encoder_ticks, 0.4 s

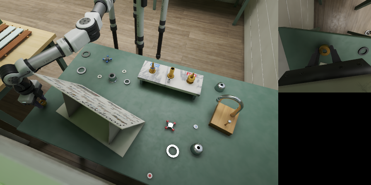R joints -43 91 95 50 86 87 39, 890 208 33, 0 -1 -100, -72 -69 0, 34. Torso joints 591. Base. Camera 817 831 719, -39 -38 -84, -70 72 0
1560,3082,3126,2618,3024,3033,2492,34,591,0,0,2048

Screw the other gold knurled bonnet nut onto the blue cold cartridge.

1434,3143,3098,2917,2993,3055,2161,0,591,0,0,2048
